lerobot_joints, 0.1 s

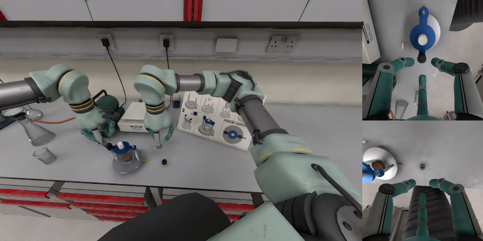R joints 97 28 -82 113 -122 121 8, 429 -91 179, 0 0 -100, -81 -59 0, 34, tips 0 -25 147, 22 12 147, -22 12 147. L joints 108 26 -103 90 -106 102 -141, 532 120 177, 1 0 -100, -99 -16 -1, 42, tips 0 29 147, 25 -14 146, -25 -15 147. Torso joints 405. Base. Head -24 40. Camera 105 -35 552, 70 -31 -65, -41 -91 0
{"right_j1.pos": 96.7, "right_j2.pos": 28.2, "right_j3.pos": -82.1, "right_j4.pos": 113.1, "right_j5.pos": -121.9, "right_j6.pos": 120.6, "right_j7.pos": 8.3, "right_grip.pos": 24, "right_thumb_x.pos": 0.0, "right_thumb_y.pos": -25.0, "right_thumb_z.pos": 146.9, "right_index_x.pos": 21.6, "right_index_y.pos": 12.3, "right_index_z.pos": 146.9, "right_middle_x.pos": -21.8, "right_middle_y.pos": 12.4, "right_middle_z.pos": 146.5, "left_j1.pos": 108.1, "left_j2.pos": 25.9, "left_j3.pos": -103.1, "left_j4.pos": 90.1, "left_j5.pos": -106.1, "left_j6.pos": 102.4, "left_j7.pos": -141.3, "left_grip.pos": 29, "left_thumb_x.pos": 0.0, "left_thumb_y.pos": 29.1, "left_thumb_z.pos": 146.8, "left_index_x.pos": 24.9, "left_index_y.pos": -14.0, "left_index_z.pos": 146.1, "left_middle_x.pos": -25.0, "left_middle_y.pos": -14.6, "left_middle_z.pos": 146.6, "t1.pos": 405.1, "forward.pos": 0.0, "left.pos": 0.0, "turn_left.pos": 0.0, "pan.pos": -24.0, "tilt.pos": 40.0}

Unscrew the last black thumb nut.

{"right_j1.pos": 96.7, "right_j2.pos": 28.2, "right_j3.pos": -82.2, "right_j4.pos": 113.0, "right_j5.pos": -121.9, "right_j6.pos": 120.6, "right_j7.pos": 8.2, "right_grip.pos": 24, "right_thumb_x.pos": 0.0, "right_thumb_y.pos": -24.9, "right_thumb_z.pos": 147.0, "right_index_x.pos": 21.4, "right_index_y.pos": 12.4, "right_index_z.pos": 146.9, "right_middle_x.pos": -21.6, "right_middle_y.pos": 12.1, "right_middle_z.pos": 146.2, "left_j1.pos": 107.2, "left_j2.pos": 26.0, "left_j3.pos": -103.3, "left_j4.pos": 90.3, "left_j5.pos": -106.6, "left_j6.pos": 101.6, "left_j7.pos": -140.7, "left_grip.pos": 21, "left_thumb_x.pos": 0.0, "left_thumb_y.pos": 22.1, "left_thumb_z.pos": 144.8, "left_index_x.pos": 17.9, "left_index_y.pos": -10.0, "left_index_z.pos": 144.1, "left_middle_x.pos": -17.0, "left_middle_y.pos": -9.6, "left_middle_z.pos": 143.6, "t1.pos": 405.1, "forward.pos": -0.2, "left.pos": 0.0, "turn_left.pos": 0.0, "pan.pos": -24.0, "tilt.pos": 40.0}
